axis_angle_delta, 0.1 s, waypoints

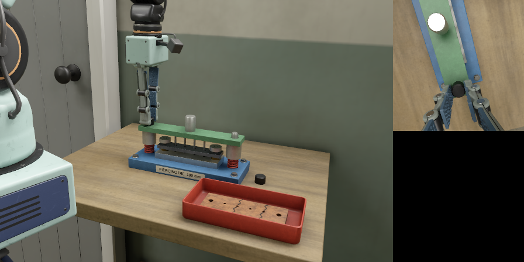R 430 102 123, 0 0 -100, -95 -31 0, 23. Base. Camera -134 -499 355, 74 59 -31, 63 -77 3

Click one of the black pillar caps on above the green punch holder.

position: 0.0 0.1 -1.1; rotation: -0.93 0.05 -0.37 0.3; gripper: 0.0
base: 0.0 0.0 0.0
